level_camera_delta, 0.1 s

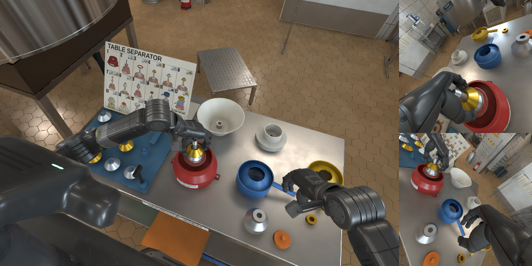R 260 616 255, 0 100 1, -13 -1 99, 26, tips 15 26 124, 24 67 125, 7 67 125, -10 41 66, -21 40 59. L -9 677 448, 0 100 -3, -93 -2 -38, 56, tips 16 -10 125, 23 -81 126, 6 -80 125, -9 -40 63, -21 -39 57. Base. Camera 810, 1 79 61, 100 -1 0

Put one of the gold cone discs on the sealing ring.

R500500500500500500501t500500500i501501500m500500500r500500499l500500499 L500520499500500500485t500497500i501502500m500500500r500500500l500500500 B500500500
